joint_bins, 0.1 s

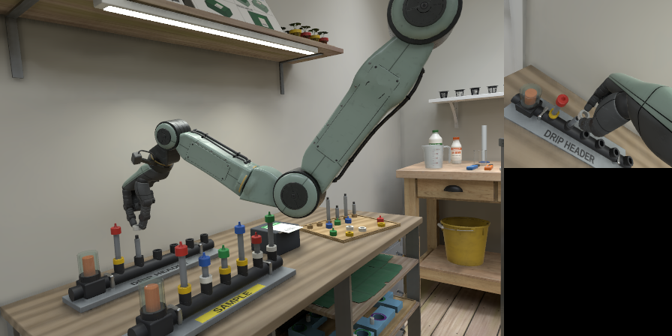R joints -2 32 90 -7 -83 17, 772 17 163, 5 7 -100, 96 -27 3, 8, tips 20 38 149, 21 77 150, 8 53 76, -13 51 68. Torso joints 655. Base. Camera 102 762 378, 40 -91 -10, -92 -40 -6

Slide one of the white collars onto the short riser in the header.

128 128 127 128 129 128 0 128 128 128 128 128 128 128 128 128 128 128 128 128 128 128 128
